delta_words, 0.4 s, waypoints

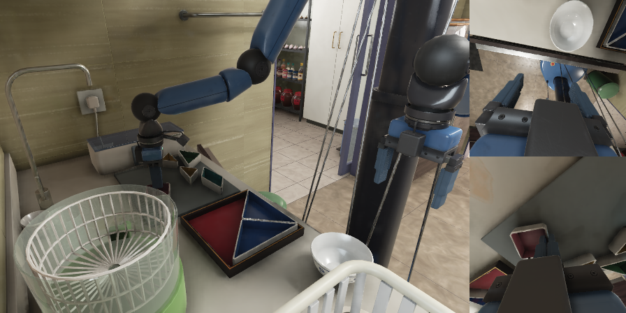R -229 431 737, 0 100 0, -20 0 98, 5. L 315 287 465, 0 100 0, -58 0 82, 94. Base. Camera 473, -1 43 90, 100 1 0

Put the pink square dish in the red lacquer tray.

R up 6 close 5 L right 0
